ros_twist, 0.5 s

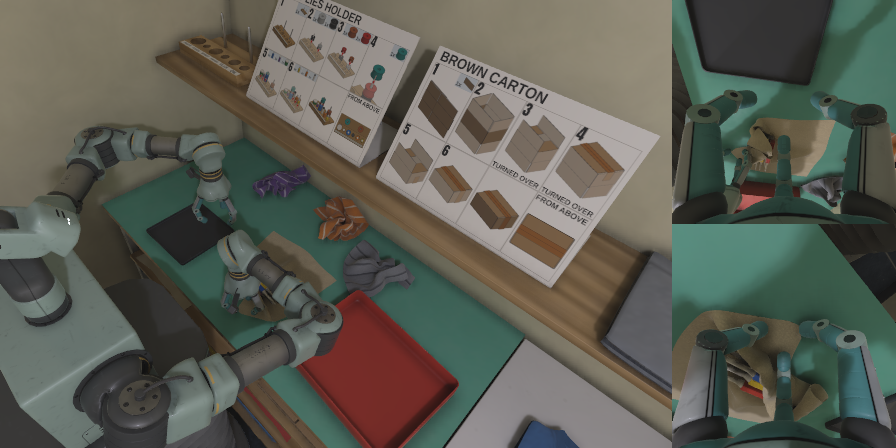R 398 30 15, 0 0 -100, -16 99 0, 41, tips 0 -29 146, 24 14 146, -24 14 146. L 498 277 120, 0 0 -100, 76 65 0, 70, tips 0 42 147, 37 -21 147, -37 -21 146. Base. Camera 47 -579 1043, 53 46 -71, 70 -71 6

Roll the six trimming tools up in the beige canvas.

right_twist: {linear: {x: 0.000, y: 0.000, z: 0.000}, angular: {x: 0.00, y: 0.00, z: 0.00}}
right_gripper: {position: 0.005}
right_thumb: {thumb_x: 0.000, thumb_y: 0.032, thumb_z: -0.011}
right_index: {index_x: -0.041, index_y: -0.024, index_z: -0.018}
right_middle: {middle_x: 0.040, middle_y: -0.023, middle_z: -0.017}
left_twist: {linear: {x: 0.000, y: 0.000, z: 0.000}, angular: {x: 0.00, y: 0.00, z: 0.00}}
left_gripper: {position: 0.070}
left_thumb: {thumb_x: 0.000, thumb_y: 0.000, thumb_z: 0.000}
left_index: {index_x: 0.000, index_y: 0.000, index_z: 0.000}
left_middle: {middle_x: 0.000, middle_y: 0.000, middle_z: 0.000}
cmd_vel: {linear: {x: 0.000, y: 0.000}, angular: {z: 0.000}}
